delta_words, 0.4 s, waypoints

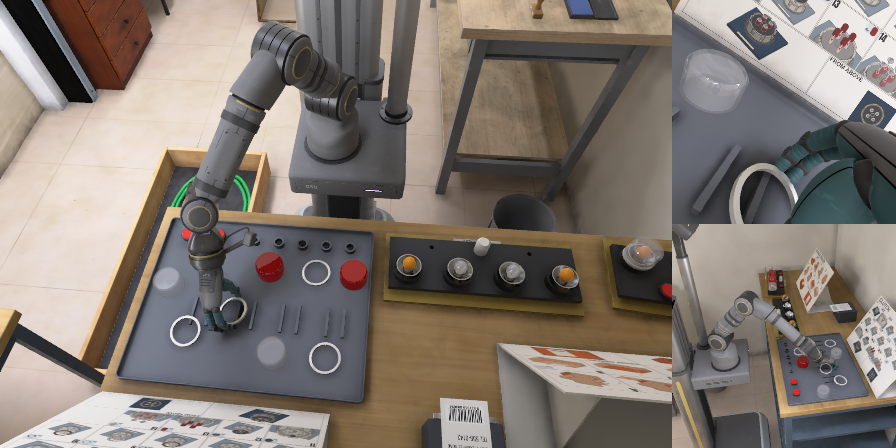R -229 835 348, 22 98 -3, -22 2 -98, 54, tips 13 3 105, 20 70 105, 5 69 105. Base. Camera 1735, -2 83 55, 100 3 0

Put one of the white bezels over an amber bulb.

R right 10 up 58 away 2 tipaway 0 close 14t500509500i500497500m500494499 B500500500
